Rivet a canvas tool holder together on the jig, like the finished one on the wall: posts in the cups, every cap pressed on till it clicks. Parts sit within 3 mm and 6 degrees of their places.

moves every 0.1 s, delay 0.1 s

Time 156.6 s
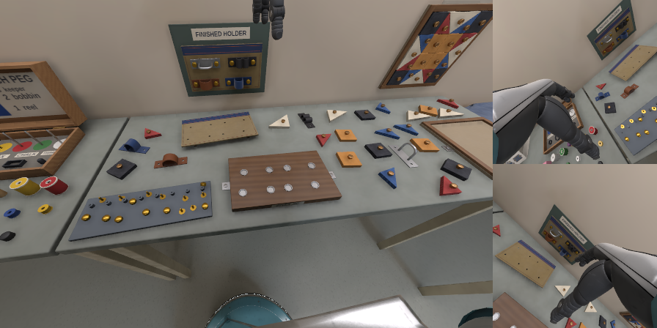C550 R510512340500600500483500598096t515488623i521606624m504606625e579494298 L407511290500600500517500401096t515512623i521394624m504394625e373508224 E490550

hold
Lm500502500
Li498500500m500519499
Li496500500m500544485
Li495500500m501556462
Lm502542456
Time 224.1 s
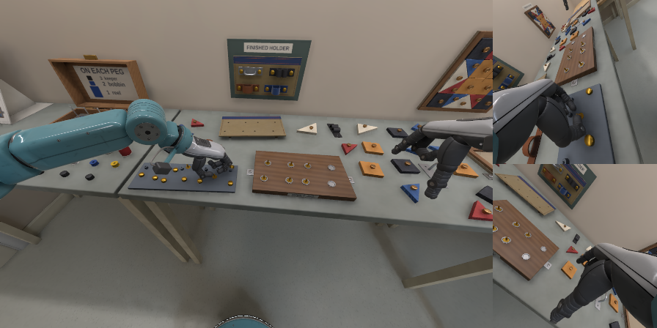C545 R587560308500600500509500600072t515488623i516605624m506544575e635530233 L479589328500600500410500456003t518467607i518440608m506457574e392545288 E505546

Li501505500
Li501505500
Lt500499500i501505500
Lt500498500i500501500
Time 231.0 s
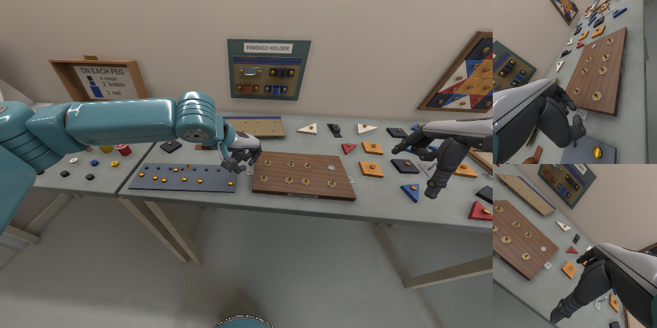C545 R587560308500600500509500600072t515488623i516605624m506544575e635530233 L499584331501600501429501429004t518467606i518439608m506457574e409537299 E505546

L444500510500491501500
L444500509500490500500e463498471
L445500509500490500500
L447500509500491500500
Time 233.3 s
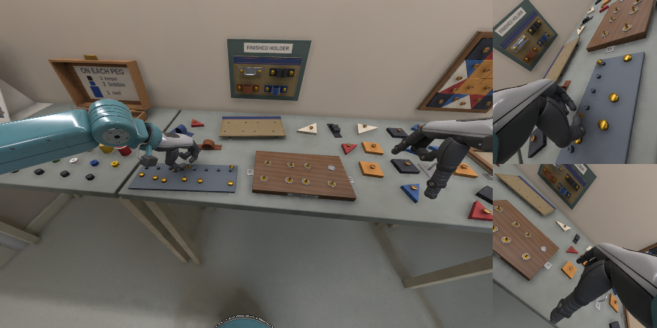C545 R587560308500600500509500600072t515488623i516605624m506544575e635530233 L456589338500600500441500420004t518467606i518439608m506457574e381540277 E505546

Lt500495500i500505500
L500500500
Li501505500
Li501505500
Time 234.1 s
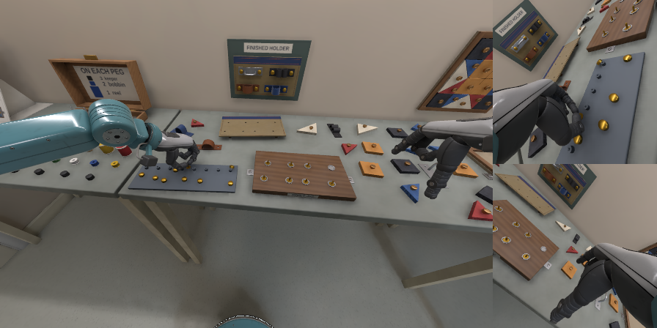C545 R587560308500600500509500600072t515488623i516605624m506544575e635530233 L456589338500600500441500420000t518462607i519447609m506457574e381540277 E505546

hold
Lt500497499i500503499m500500497
Lt501497499m500500497
Lm500500497
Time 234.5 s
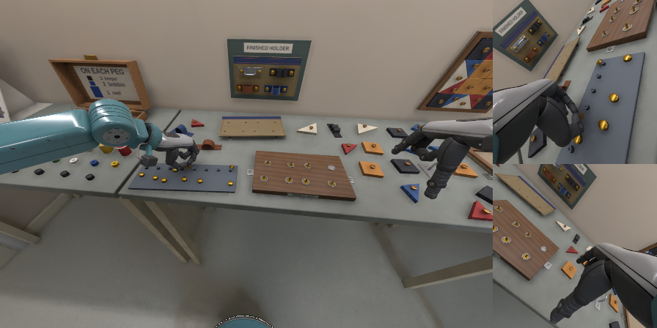C545 R587560308500600500509500600072t515488623i516605624m506544575e635530233 L456589338500600500441500420000t517463606i519448608m506457571e381540277 E505546

L500498500m500500497
L501490500m500500497
L506480500500501500500
L522478499500502500500e511489514
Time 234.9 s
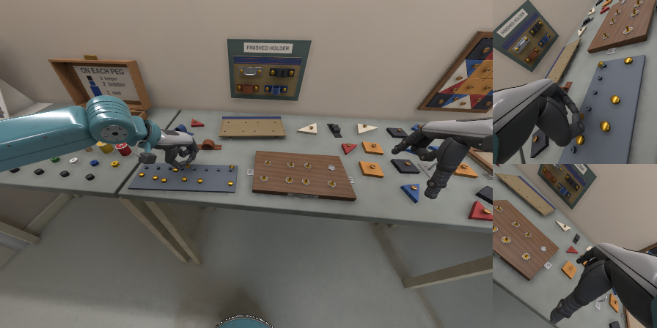C545 R587560308500600500509500600072t515488623i516605624m506544575e635530233 L457586338500600500441500420000t518463606i519448608m506457567e381539277 E505546

L539483499500503500500e522489525
L550491499499503500500e530493531
L555496499500503500500e537497533
L556500499500503500500e539498531
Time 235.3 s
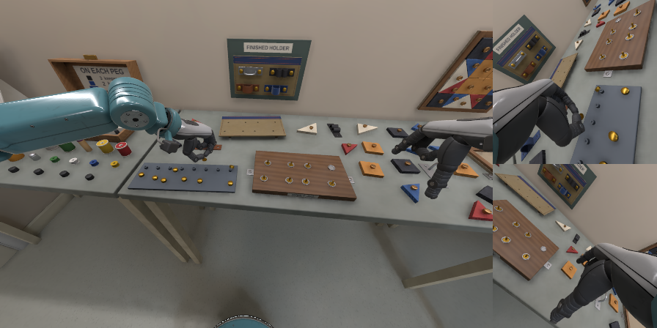C545 R587560308500600500509500600072t515488623i516605624m506544575e635530233 L474580337500600500437500422000t518463606i519448608m506457567e390535286 E505546

L556500498500504500500
L555500498500504500500
L555500498501504499500
L555500499501503499500
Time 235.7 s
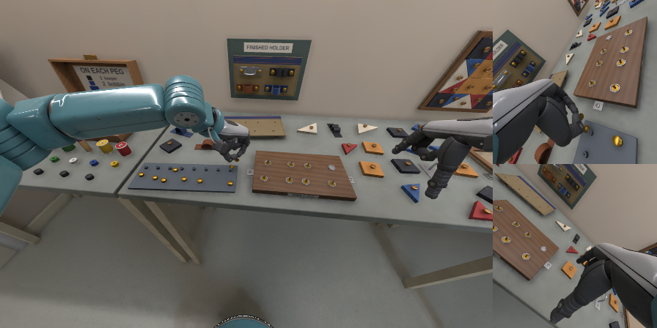C545 R587559307500600500509500600072t515488623i516605624m506544575e635530233 L497580336500600500433499426000t518463606i519448608m506457567e408534299 E505546

L555500499500503500500e549497515
L555500498500504500500e550496511
L556500498500504499500e552498508
L555500498501504499500
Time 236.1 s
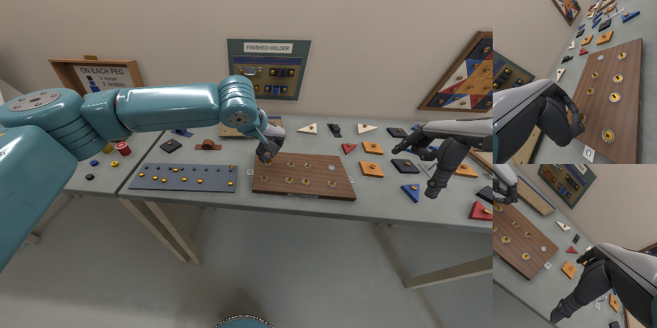C545 R587560308500600500509500600072t515488623i516605624m506544575e635530233 L521580336500600499429499429000t518463606i519448608m506457567e429534306 E505546

L555500499501503500500
L555499499501503500500
L555500498500504499500
L554500498500504499500e554500487
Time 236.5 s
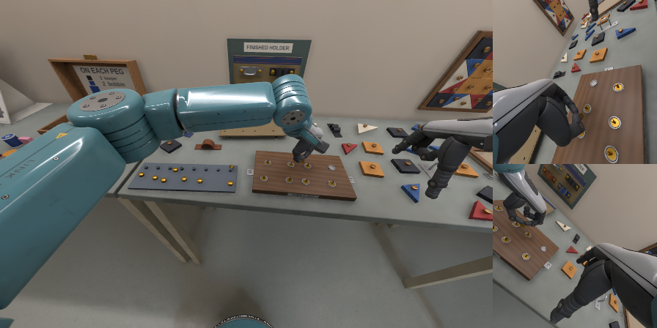C545 R587559307500600500509500600072t515488623i516605624m506544575e635530233 L545580335499600500426499433000t518463606i519448608m506457567e452534306 E505546

L551501499501503499500e553499483
L539502499501502500500
L525505500501502500500
L511504501
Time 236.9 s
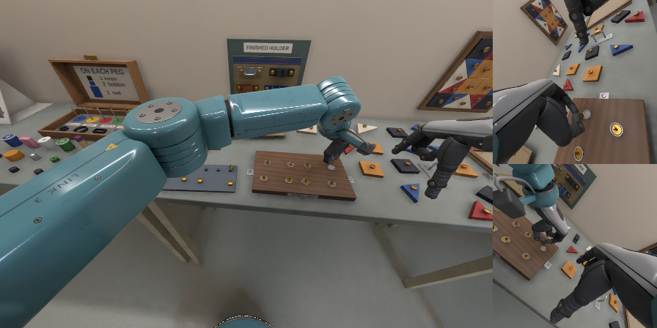C545 R587560308500600500509500600072t515488623i516605624m506544575e635530233 L564581335499600500423499436000t518463606i519448608m506457567e474535300 E505546

hold
hold
L500500500500500499500
hold
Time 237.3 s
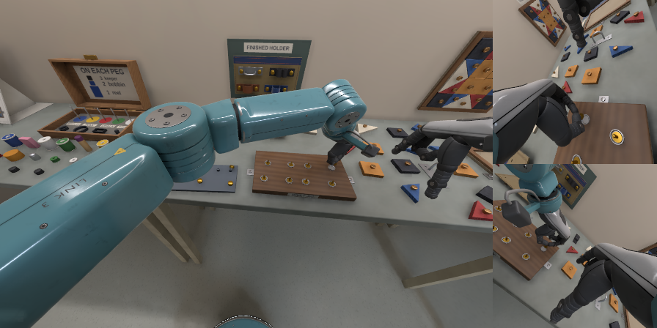C545 R587560308500600500509500600072t515488623i516605624m506544575e635530233 L565581335500600500423500437000t518463606i519448608m506457567e477535298 E505546

hold
hold
L499505501
L499511501
L500512500
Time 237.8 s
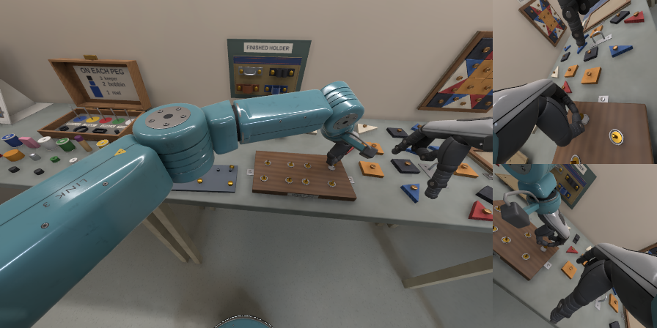C545 R587560308500600500509500600072t515488623i516605624m506544575e635530233 L565583335500600500422500437000t518463606i519448608m506457567e477536298 E505546

L500510500t500498499m500499500
L500506500t500499500i500501500m500499500
L500502500t500501500i500499500m500501500
Lt500502500i500498500m500501500
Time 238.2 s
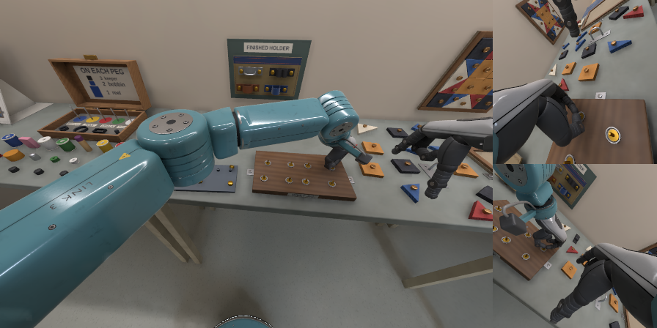C545 R587560308500600500509500600072t515488623i516605624m506544575e635530233 L565586335500600500423500437000t518463606i519448608m506456567e476538298 E505546

Lt500503500i500497500
Lt500504500i499495500m500500501
Lt500504500i499493500m500499503
Lt500502500m500500505
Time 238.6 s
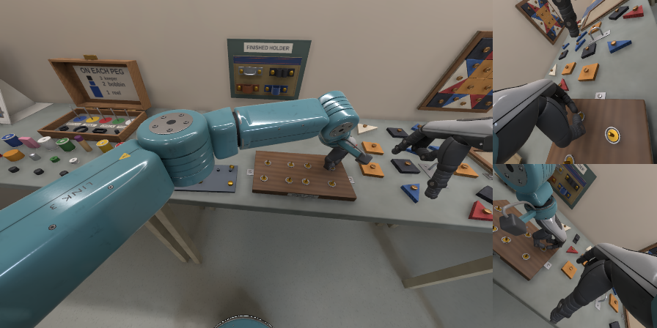C545 R587560308500600500509500600072t515488623i516605624m506544575e635530233 L565586335500600500423500437001t518466606i519444608m506457567e476538298 E505546

Lt500500501m500500505
Lm500501503
Lt500499500m500500502
Lm500499502
Lm500499502
hold
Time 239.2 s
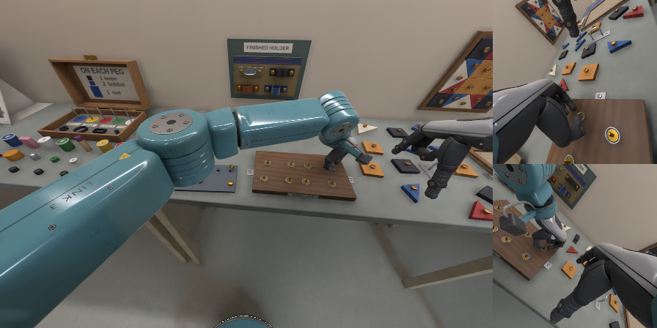C545 R587560308500600500509500600072t515488623i516605624m506544575e635530233 L565586335500600500422500437004t518467606i518439608m506457574e476538298 E505546

hold
R495502510t500505501i499495501 L498490501
R489505521501499501500t500511501i499489501 L494481503500499500500t500503500i500497500
R482508533501499503500t500512501i500488501 L479482512500494499500t500508501i499492500
R477510542501499504500t500511499i500494500e488494538 L464489520499489498500t499514500i498487499
